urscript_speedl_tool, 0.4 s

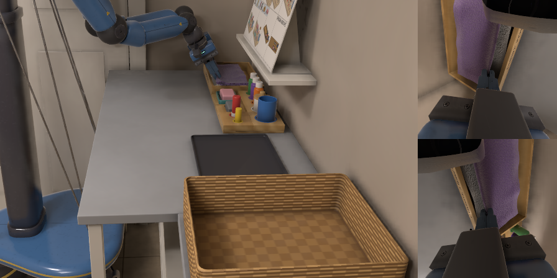R 51 569 1798, 52 85 5, 85 -52 8, 4. L 37 569 1932, 52 85 5, -85 53 -8, 4. Base. Camera 624, 2 42 91, 100 -4 0

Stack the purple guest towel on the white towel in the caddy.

speedl(in_tool([0.001, 0.001, 0.000, -0.02, 0.00, 0.00]), a=5) # right
rq_move(211) # right
speedl(in_tool([0.000, -0.001, -0.001, 0.00, 0.00, 0.00]), a=5) # left
rq_move(211) # left
set_base([0.000, 0.000, 0.000])
